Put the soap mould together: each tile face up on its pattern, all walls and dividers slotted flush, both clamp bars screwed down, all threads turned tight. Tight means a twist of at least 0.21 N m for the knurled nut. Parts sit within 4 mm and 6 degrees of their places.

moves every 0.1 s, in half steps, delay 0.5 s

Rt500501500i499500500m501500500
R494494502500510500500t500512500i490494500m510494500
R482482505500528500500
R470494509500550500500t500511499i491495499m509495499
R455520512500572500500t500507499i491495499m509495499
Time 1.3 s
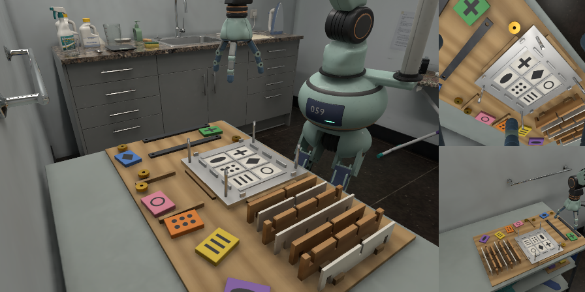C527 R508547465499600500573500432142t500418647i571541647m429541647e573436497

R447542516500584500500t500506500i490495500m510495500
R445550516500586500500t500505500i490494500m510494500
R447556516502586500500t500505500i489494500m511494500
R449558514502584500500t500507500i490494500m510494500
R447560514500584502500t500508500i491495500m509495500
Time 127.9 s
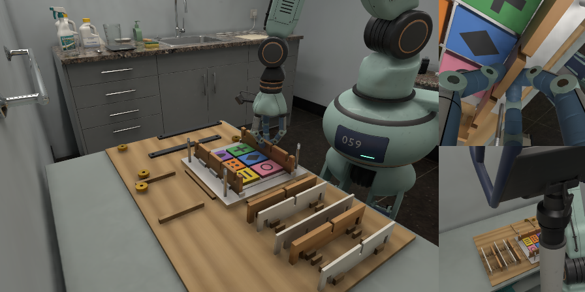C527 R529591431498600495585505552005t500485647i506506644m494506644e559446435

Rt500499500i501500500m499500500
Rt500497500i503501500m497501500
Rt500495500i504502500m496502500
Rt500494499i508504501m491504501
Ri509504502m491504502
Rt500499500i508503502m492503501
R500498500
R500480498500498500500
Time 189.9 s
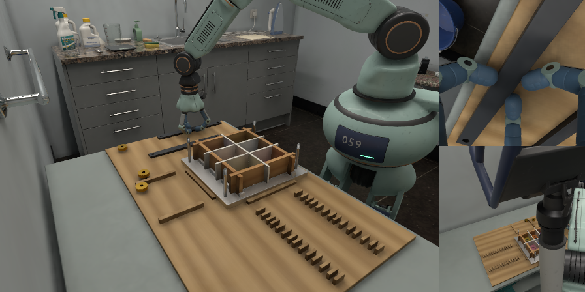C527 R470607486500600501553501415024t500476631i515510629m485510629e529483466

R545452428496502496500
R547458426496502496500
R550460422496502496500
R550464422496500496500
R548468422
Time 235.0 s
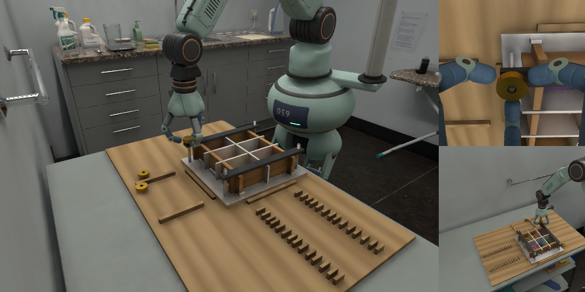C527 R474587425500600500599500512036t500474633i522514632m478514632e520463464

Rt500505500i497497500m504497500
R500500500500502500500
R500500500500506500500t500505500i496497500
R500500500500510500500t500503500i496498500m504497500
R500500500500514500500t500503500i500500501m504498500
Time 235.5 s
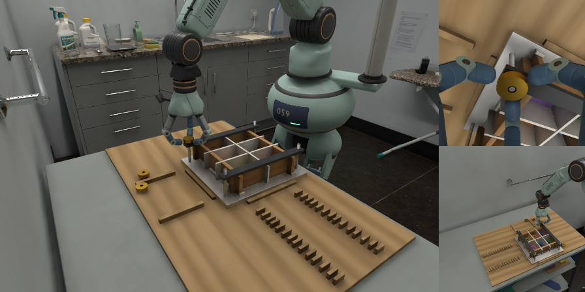C527 R474587425500600500587500549036t500474633i522514632m478514632e520463464

R500500500500524500500t500498500m500499500
R500500500500538500500t500501499i496498498m503498498
R500500500500566500500t500503497i492496495m505496496
R498500500500592500500t500502498i496498497m503497497
R498500500500604500500t500502498i496498498m504497497
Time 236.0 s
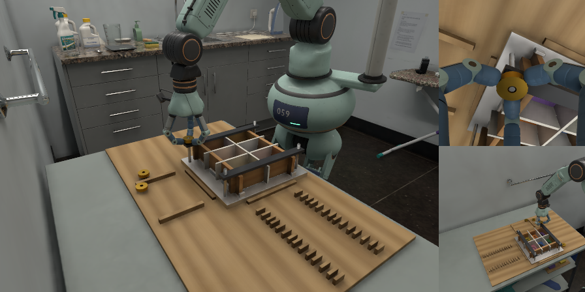C527 R474587425500600500590500544026t500479633i519511633m482511633e520463464

R500498500500606500500t500503498i496498498m505496497
R500498500500606500500i495497497
R500500500500608500500t500504498i494497497m506495496
R500500502500606500500t500505497i493496496m507494495
R500498502500606500500
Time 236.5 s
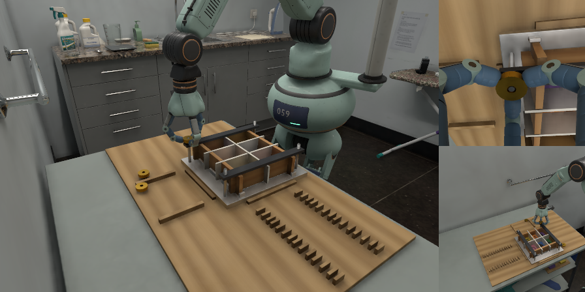C527 R474587425500600500599500485025t500479632i518510632m483511632e520463464

R500498502500608500500
R500498502500606500500
R500498502500606500500
R500498500500606500500
R502498500500606500500
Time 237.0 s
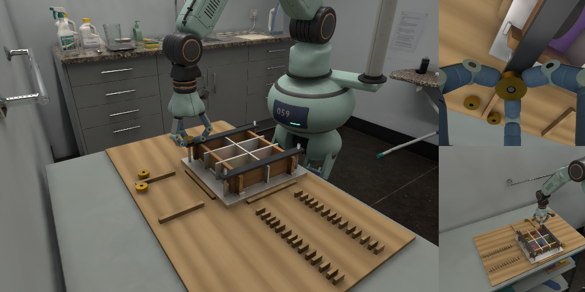C527 R474587425500600500540500408024t500479632i517510632m483511632e520463464

R502498502500606500500
R502500500500608500500
R502498500500606500500
R502498500500608500500
R502500500500606500500
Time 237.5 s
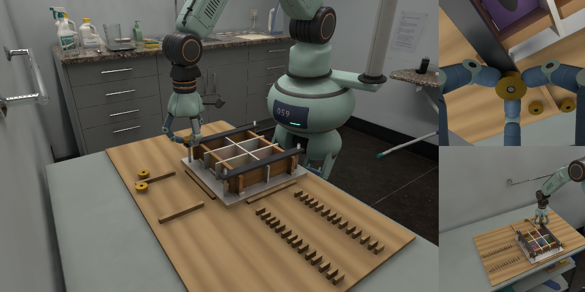C527 R473587425500600500444500417024t500479632i517510632m483510632e520463464

R502498500500606500500
R502498500500608500500
R502500498500606500500
R502498498500606500500
R500498498500608502500
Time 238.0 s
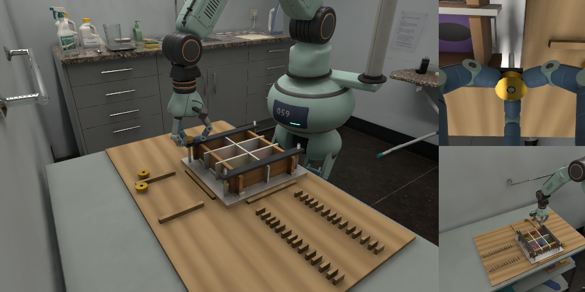C527 R473587425500600500400500503024t500479631i517510632m483510632e520463464

R500500498500608502500
R500498498500606500500
R500498498500606500500
R500500498500606500500
R500498498500598500500
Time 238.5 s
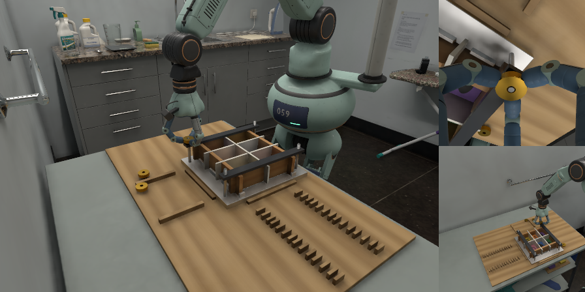C527 R473587425500600500450500587024t500479631i517510632m483510632e520463465

R498498498500562500500
hold
hold
R498498498500500500500
Rt500505498i494495496m507493495
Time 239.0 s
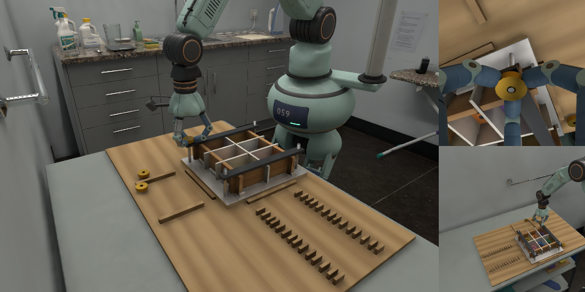C527 R474588425500600500546500589024t500480631i517510632m483510632e520463465

Rt500503498i496496497m505495496
Rt500501499i498499499m502498499
Rt500499500i501501500m499501500
Rt500497500i502502500m497502500
Rt500495500i504502500m496502500
R500500500t500493500i507504500m493503500
hold
Rt500497501i504502501
R500498500
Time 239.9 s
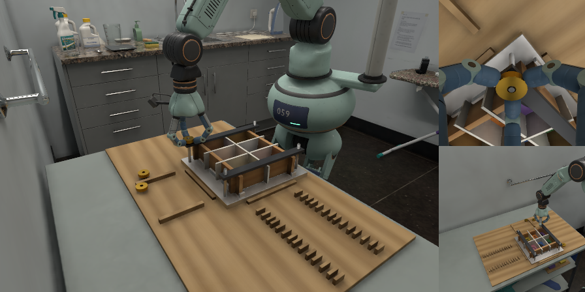C527 R474587425500600500562500579026t500479632i518511632m482512632e520463464

R502478502500498500500
R506458506500490500500
R519454521500464500500
R534462538500440500500
R540472548500424500500
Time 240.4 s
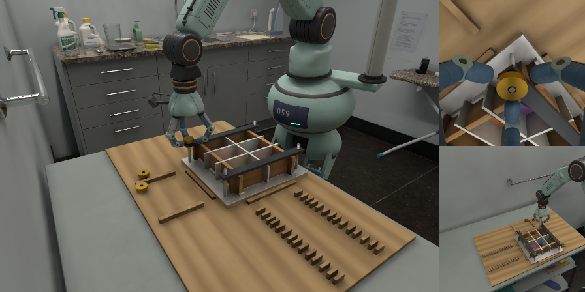C527 R473587425500600500562500579042t500471632i525515632m475515632e520463464

R544484550502420498500
R544494550502420498500
R542498550500418500500
R542502550500420500500
R544506550500420498500
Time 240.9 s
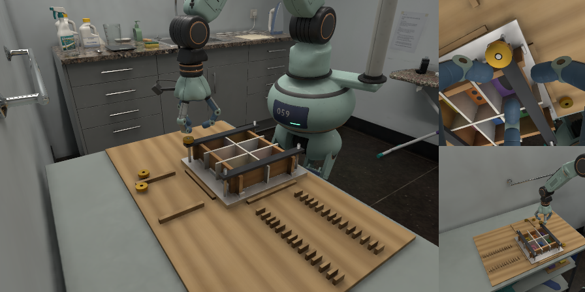C527 R479578430499600499532501595042t500471633i525515633m475515632e525455469

R544510550502418498500
R544512550502420500500
R546518550500418500500
R544522550500420498500
R542532550500420498500
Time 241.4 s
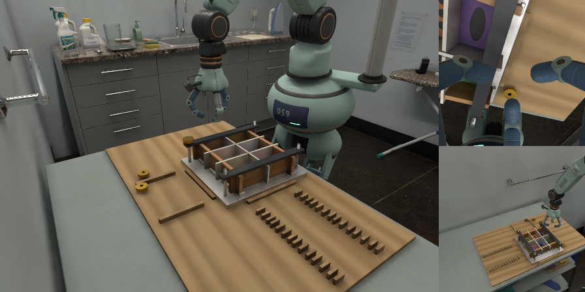C527 R491577444499600500458500591042t500471633i525515633m475515632e532446477

R542542548500422500500
R532552535500442500500
R521558523502464500500
R510554510502482500500
R502542504
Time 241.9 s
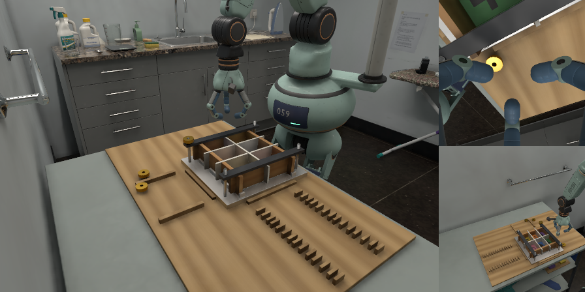C527 R503582458500600500407500536042t500471633i525515633m475515632e536442481

R500522500
R500508500
hold
hold
R500516500500498502500t500502500
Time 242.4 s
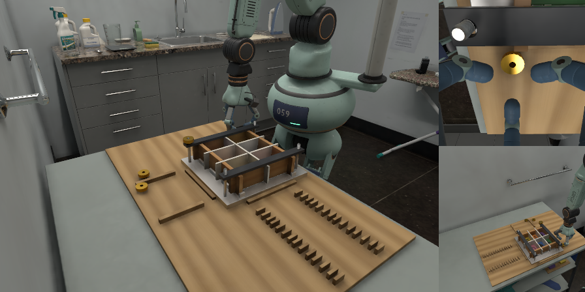C527 R509596465499600500400500497042t500471633i525515633m475515632e529448477

R500532500500498506500i498499500m502499500
R500534498
R502528498
R500518500m501499500
R500510500
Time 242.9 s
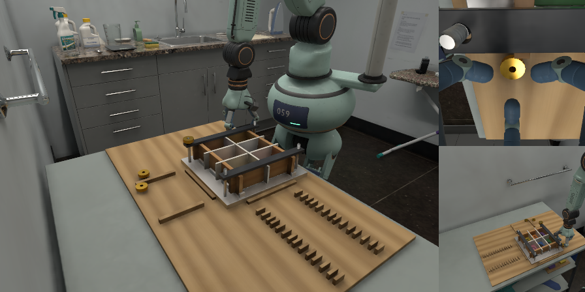C527 R509598465499600500400499497042t500471633i525515633m475515632e526450475

hold
hold
Ri501499500
R498504500
Rt500504500i497497500m504498500
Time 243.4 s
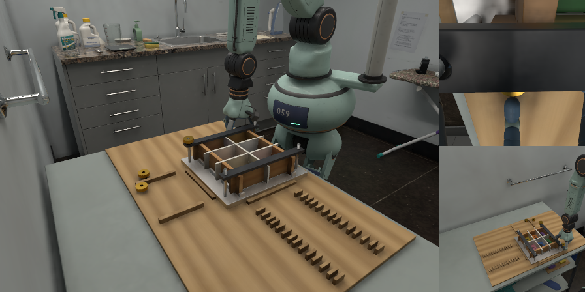C527 R509605465497600500400497497038t500473633i523514633m477514632e522456471

hold
Rt500504500i497497500m504498500
Rt500503500i496497500m504498500
Rt500503500m499500500
Ri496498500m499500500
Rt500498500i499500500m501499500
R500500502500500500500t500500499i497498498m506497498
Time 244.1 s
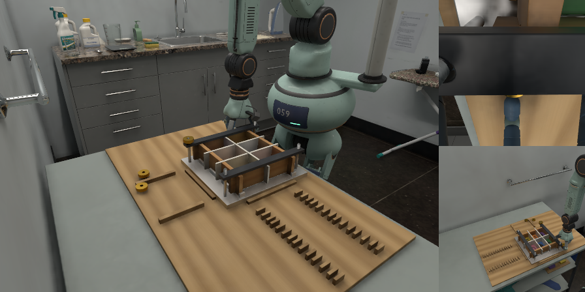C527 R510605465497600500400497496031t500477632i520512632m480512632e522457471

R500500500t500503498i495496496m509496496
Rm507496496
R500496500t500504498i493497497m506497497
R500480500i493498497
R500462500
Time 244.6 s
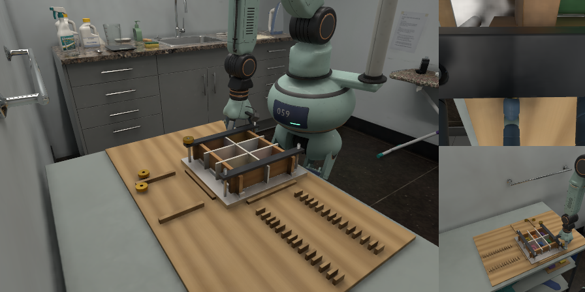C527 R509606465497600500400497496027t500479632i518510633m480511633e522457471

R500442500500494500500
R502430500500482500500
R506434496500456500500
R508450494500432498500t500504498i492497496m507496496
R510464492500422498500t500505497i492496495m508496495
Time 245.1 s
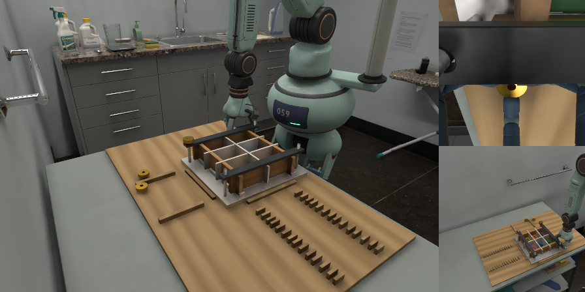C527 R509603465497600500400497496024t500479632i517509632m482510632e523455471

R510474492500420498500i491496495m509496495
R508480492500420500500
R508482492500418500500
R510484492500420498500
R510486492502418498500
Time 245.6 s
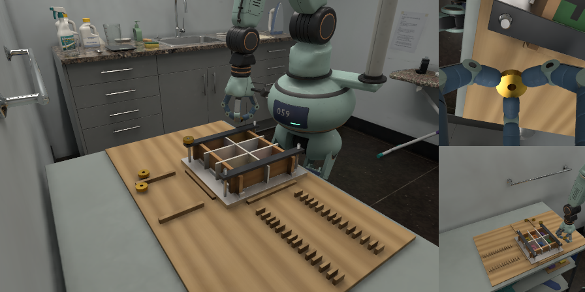C527 R511587464497600499409497458024t500479632i517509632m482509632e535443480

R508488492500420500500
R510490492500420500500
R510492494500420500500
R510492494500418500500
R510492492500420500500
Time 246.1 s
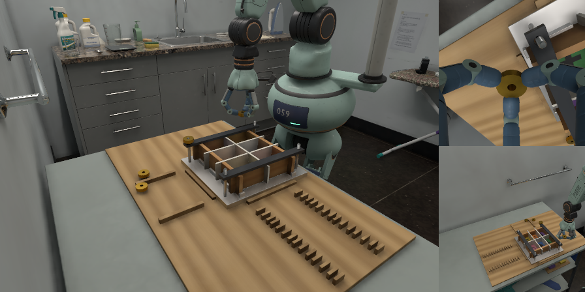C527 R514582462499600498463498407024t500480631i517509632m482509632e540439483

R510492492500420500500
R508494492500420500500
R510496492500418500500
R510496492500420500500
R510498494500420500500
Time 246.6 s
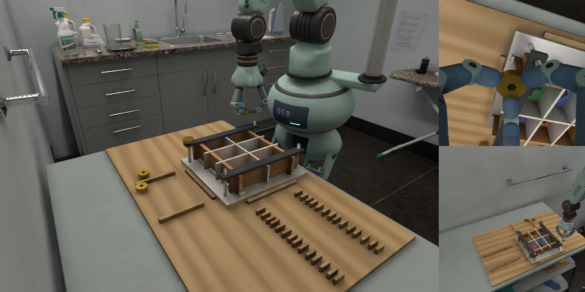C527 R516579460500600498539498408024t500480631i517509632m482509632e543437484

R510498494500420500500
R510498492500418500500
R510500492500418502500
R510504492500422502500
R510508494500424500500
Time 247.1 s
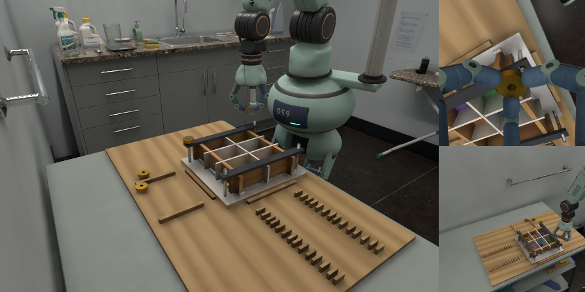C527 R519578458501600499592499460024t500480631i517509632m482509632e545436484

R508512494498432500500
R504508496498458500500
hold
R500500500
R500500500500500500500
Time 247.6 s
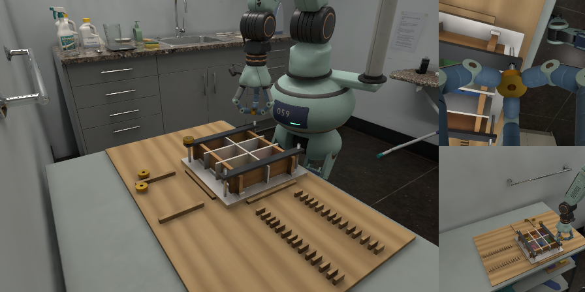C527 R522578456500600500594500535024t500480631i517509632m482509632e547436483

R500502500
R500510500
R500520500
R500518500
R500512500
R500508500
